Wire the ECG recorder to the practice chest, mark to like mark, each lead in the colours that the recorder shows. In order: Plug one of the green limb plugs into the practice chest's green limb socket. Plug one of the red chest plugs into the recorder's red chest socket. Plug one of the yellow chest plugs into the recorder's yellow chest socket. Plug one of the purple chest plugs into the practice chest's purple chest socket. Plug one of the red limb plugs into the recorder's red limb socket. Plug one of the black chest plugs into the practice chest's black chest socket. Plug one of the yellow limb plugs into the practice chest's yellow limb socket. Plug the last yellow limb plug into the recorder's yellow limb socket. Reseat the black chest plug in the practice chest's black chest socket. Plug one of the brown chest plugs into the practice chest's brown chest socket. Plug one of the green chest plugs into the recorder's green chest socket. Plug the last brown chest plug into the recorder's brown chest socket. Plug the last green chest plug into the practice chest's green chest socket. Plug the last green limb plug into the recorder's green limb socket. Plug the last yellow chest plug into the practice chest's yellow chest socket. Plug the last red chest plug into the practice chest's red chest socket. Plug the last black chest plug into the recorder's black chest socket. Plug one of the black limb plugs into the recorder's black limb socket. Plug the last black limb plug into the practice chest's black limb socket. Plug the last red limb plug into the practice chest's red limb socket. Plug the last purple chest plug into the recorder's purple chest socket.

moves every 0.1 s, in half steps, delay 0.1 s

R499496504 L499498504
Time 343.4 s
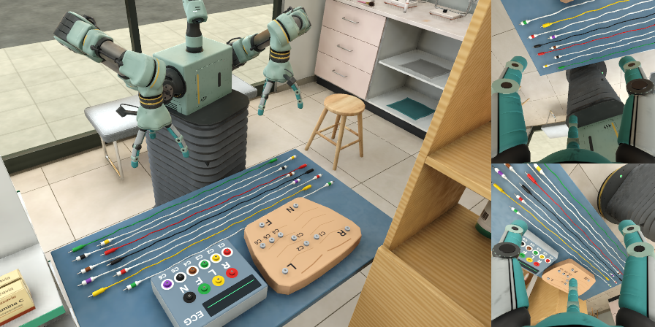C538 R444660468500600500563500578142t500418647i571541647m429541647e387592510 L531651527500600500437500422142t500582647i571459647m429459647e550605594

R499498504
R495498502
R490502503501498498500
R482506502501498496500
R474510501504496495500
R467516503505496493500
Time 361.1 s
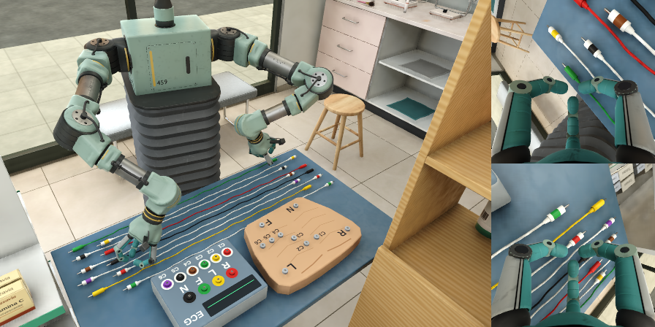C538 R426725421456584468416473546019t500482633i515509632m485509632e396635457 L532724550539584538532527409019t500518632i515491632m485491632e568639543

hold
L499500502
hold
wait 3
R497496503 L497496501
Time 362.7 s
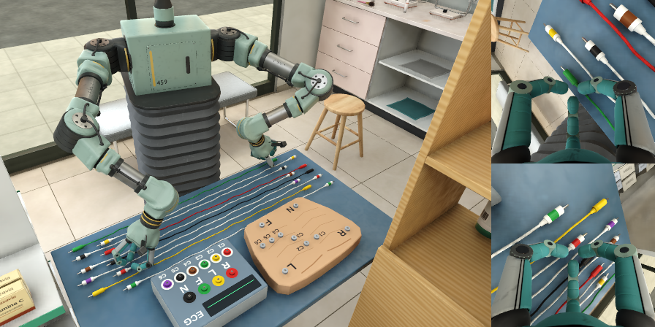C538 R423729420455584469416472547016t500484632i514508632m486508632e395638457 L534729552538584539533528410016t500516632i514492632m486492632e568642545

R490522494t500500501i500500501m500500501 L507524509t500500501i500500501m500500501
R494516500 L500516504498498499500
L499508504
R497508501t500498501 L499506504t500502501
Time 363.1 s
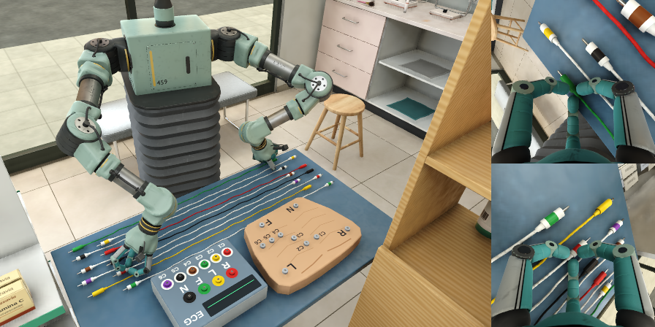C538 R422732418455583469416472547014t500486632i514508632m487508632e395641458 L535732553538584539534527410014t500514632i513493632m487492632e569644547

L499506502
Rt500503501i496498500m502498501 Lt500497501i496502500m503502501
Rt500504501m503498501 Lt500496501i499500500
R495506502500500500500i496497500m503497501 Lt500496501m503503501
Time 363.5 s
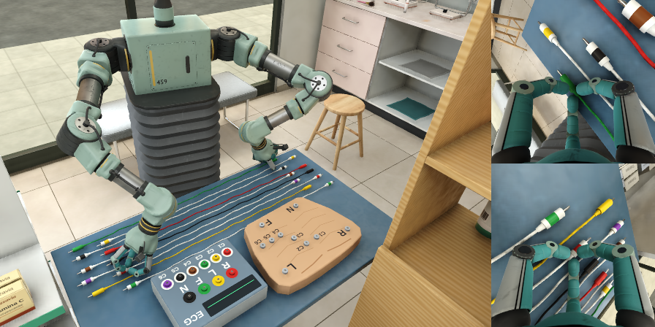C538 R422732418455584469416473547012t500487632i513507633m488508632e396642458 L535732553537584539534526410013t500513632i513492633m488492632e569644548

Rt500504500i501500500m503497500 Lm504503500
Rt500504500m499499500 Lt500501500m504504500
Rt500502499i497498499m503497498 Lt500500499m500502499
Rt500503498i493496497m505496497 Lt500497498i495504497m504504496
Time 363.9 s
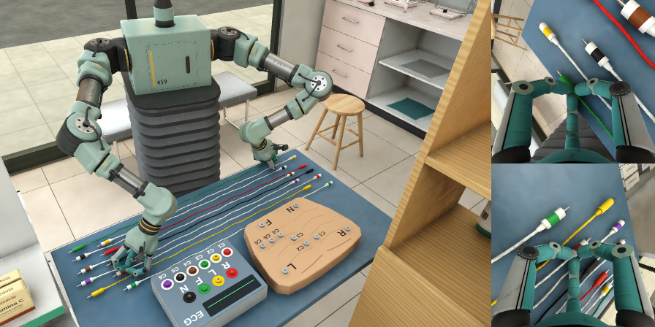C538 R422732418455584468416473547008t500491633i513508633m490508633e395642458 L535733553537584539534527410010t500512632i514492633m492494634e569644548

Lt500496498
L499504504
R495502502t500503498 L499500504
R495496502 L499494504
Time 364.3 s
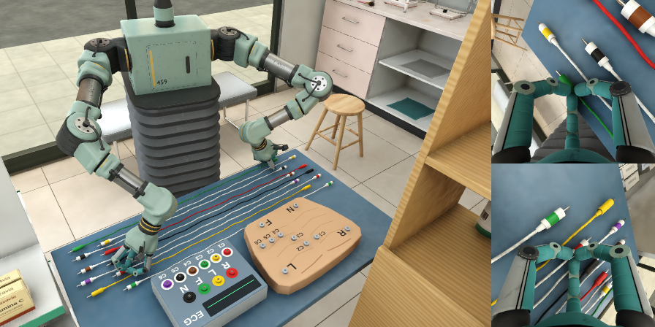C538 R422732418455584468416473547005t500491632i509505630m491507633e395642458 L535733553537584539534527410007t500511632i511494630m492494632e569644548

R495486502m504496497 L499484504
R495476502 L499474504
R499464504t500504497i497499499m505495496 L497464501t500496498i498501499m505504496
R500458504t500505497i497499499m506495495 L496460500i497501499
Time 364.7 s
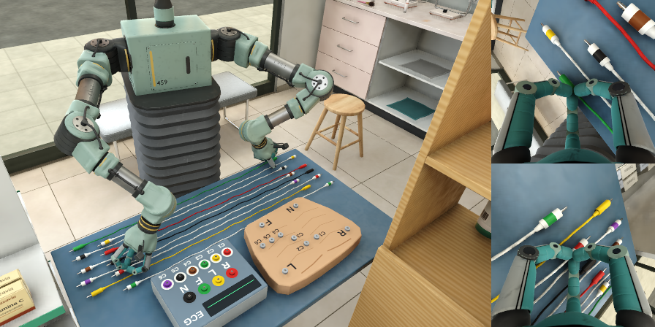C538 R422730418455584469416473547002t500491633i507504630m491506633e395640457 L536730554537584540534527410004t500510632i509495630m492494632e569643548

R504460506i497498499m507495495 L494460498t500495497i496502498m506505495
R504466506t500506496i496498498m507494494 L493466497m507506494
R505478504m508494494 L495476496
R501488503 L496488499
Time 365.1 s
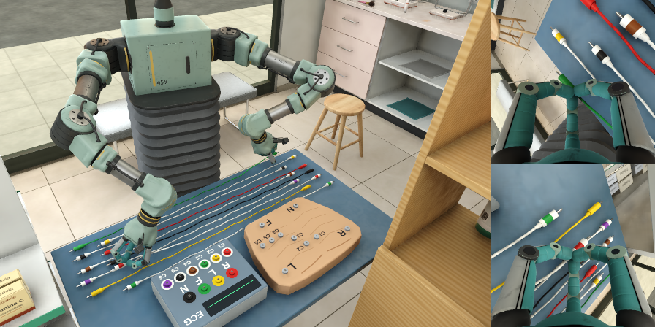C538 R423724419455584468416473547001t500491633i506504630m492506633e394635457 L535724553537584539534527410002t500510632i507496629m493494632e570639548

hold
hold
hold
R507480503501502498500 L495482490
R518460503500504494500 L495466474497498501500
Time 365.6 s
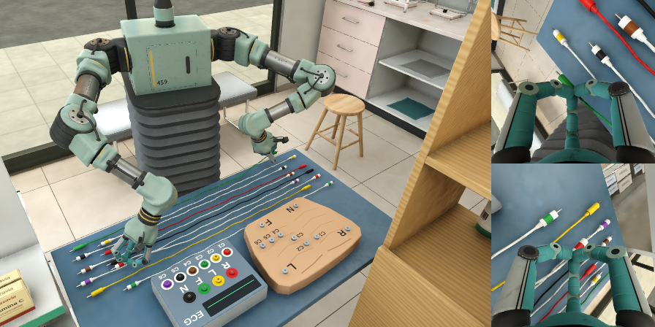C538 R423723419455584469416473547001t500491633i506504630m492506633e394634456 L535723553537584540534527410002t500510632i507496629m493494632e570639547

R535440503501512486500 L492448450490494503500
R548432504502518477500 L490442434483488506500
R559432504503526471500 L488440416475482509500
R565440504502528467500 L488444405470478512500
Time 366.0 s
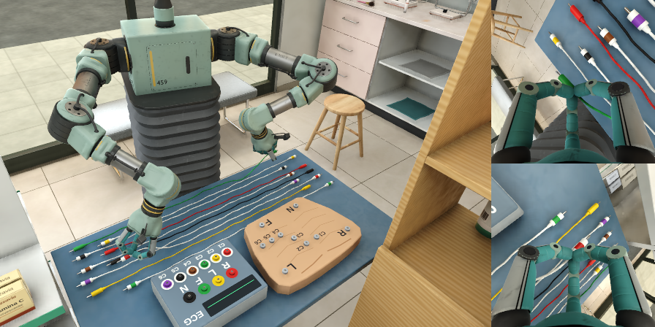C538 R430714419461588473418480553001t500491633i506504630m492506633e394629456 L533715544534587536537522410002t500510632i507496629m493494632e571633547

R565450504503530465500 L488452401468474511500
R565458504503530465500 L488460401465474512500
R561466505503530465500 L488470405465474512500
R561472505503530465500 L487474409465474512500
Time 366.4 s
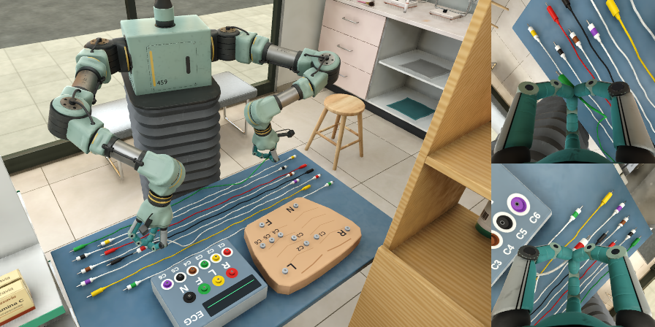C538 R442706420475595480426495567001t500491633i506504630m492506633e394627456 L531708526523595522550508414002t500510632i507496629m493494632e572628549

R561476505503528465500 L487478413465474512500
R561478505503528465500 L486480415463474511500
R559480504503528465500 L488482416463474511500
R560482506503530465500 L488484416463474511500
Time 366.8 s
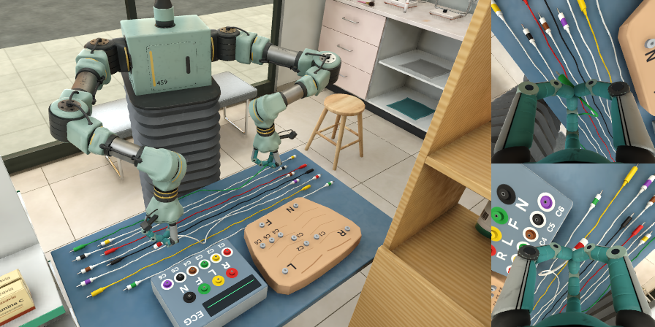C538 R453702421492599485439508579001t500491633i506504630m492506633e393629456 L529705510514599505562495422002t500510632i507496629m493494632e573629551

R561484505503530465500 L488486416465474512500
R562486505503530465500 L487488413465474512500
R564486506503528465500 L486488411465474512500
R566488507503528465500 L487488409463474511500
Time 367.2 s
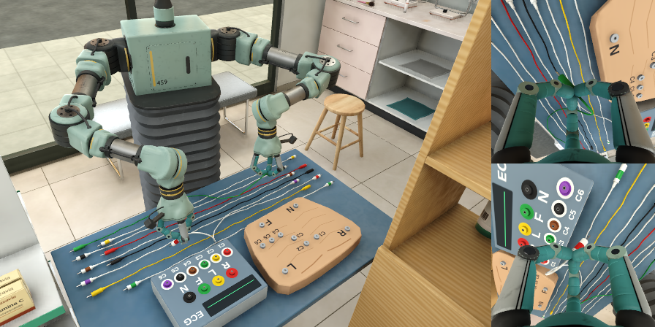C538 R465700421511599487456517588001t500491633i506504630m492506633e393633456 L527703494508599486575485435002t500510632i507496629m493494632e573632551

R568488507503530465500 L484490404463474511500
R572490507503530465500 L485492397463474511500
R579492507501530464500 L482494388465474512500
R587494509502528467500 L482498383468476511500t500494497i497501499m507506494e469534453
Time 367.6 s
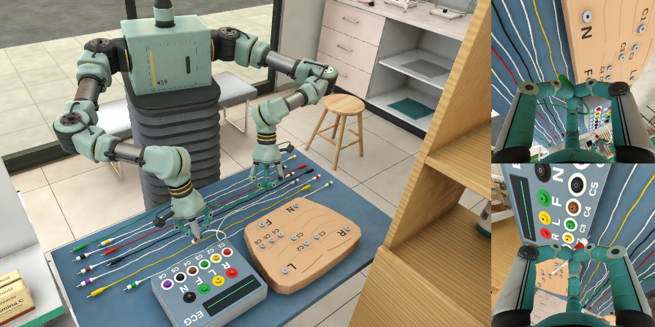C538 R478698422528595485477522595001t500491633i506504630m492506633e395638457 L525701476505594466585478452002t500510632i507496629m493494632e571637548

R591500508501524470500 L484502388476482508500i496502498m508507493
R590506507501518477500 L485508402483490504500t500493496i495502497m510508492
R572516507501512486500 L488516427490496503500t500492495i495503496
R551522507 L490520449
